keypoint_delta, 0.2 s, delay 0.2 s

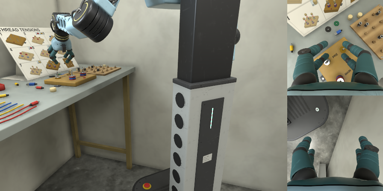R 356 548 1036, -8 98 20, 1 -20 98, 112, tips 19 -66 131, 19 66 131, -19 66 131, -19 -66 131. L -413 125 975, -35 77 54, 84 0 55, 34, tips 19 25 131, 19 -25 131, -19 -25 131, -19 25 131. Base. Camera 1076, 0 31 95, 100 1 0

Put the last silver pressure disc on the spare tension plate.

R500500501500500499500501499t500500500i500500500m500500500r500500500 L534491619530499507513499518t500500500i500500500m500500500r500500500 B500500500
